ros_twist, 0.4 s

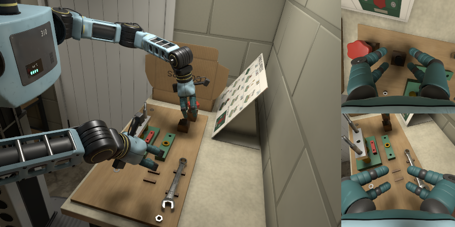R 482 -155 992, 37 68 -64, 88 -48 0, 30, tips 19 -23 109, 19 23 109, -19 23 109, -19 -23 109. L 599 160 956, 27 0 -96, 0 -100 0, 43, tips 19 29 131, 19 -30 131, -19 -29 131, -19 29 131. Base. Camera 563 -669 1443, -4 85 -52, 99 9 7

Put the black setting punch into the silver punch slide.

right_twist: {linear: {x: 0.000, y: 0.000, z: 0.000}, angular: {x: 0.00, y: 0.00, z: 0.00}}
right_gripper: {position: 0.030}
right_thumb: {thumb_x: 0.000, thumb_y: 0.000, thumb_z: 0.000}
right_index: {index_x: 0.000, index_y: 0.000, index_z: 0.000}
right_middle: {middle_x: 0.000, middle_y: 0.000, middle_z: 0.000}
right_ring: {ring_x: 0.000, ring_y: 0.000, ring_z: 0.000}
left_twist: {linear: {x: -0.001, y: -0.004, z: -0.072}, angular: {x: 0.03, y: 0.02, z: 0.00}}
left_gripper: {position: 0.024}
left_thumb: {thumb_x: 0.000, thumb_y: -0.016, thumb_z: -0.003}
left_index: {index_x: 0.000, index_y: 0.022, index_z: -0.004}
left_middle: {middle_x: 0.000, middle_y: 0.020, middle_z: -0.003}
left_ring: {ring_x: 0.000, ring_y: -0.019, ring_z: -0.003}
cmd_vel: {linear: {x: 0.000, y: 0.000}, angular: {z: 0.000}}
